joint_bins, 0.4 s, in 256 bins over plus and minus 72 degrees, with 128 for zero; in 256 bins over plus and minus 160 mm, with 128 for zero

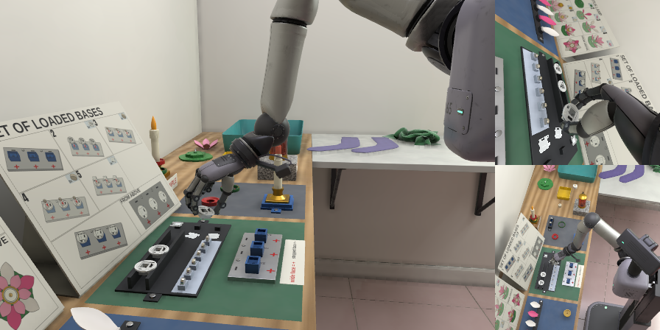R joints 125 16 -5 115 -44 42 -12, 500 -171 80, 30 -2 -95, 77 59 23, 33, tips 13 16 105, 19 62 105, 6 62 105, -8 34 53. Torso joints 812. Base. Camera 304 532 353, 16 -96 -25, -99 -16 -1

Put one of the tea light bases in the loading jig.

129 117 111 122 50 134 157 100 128 127 128 128 128 128 128 129 128 128 128 128 128 128 128 128
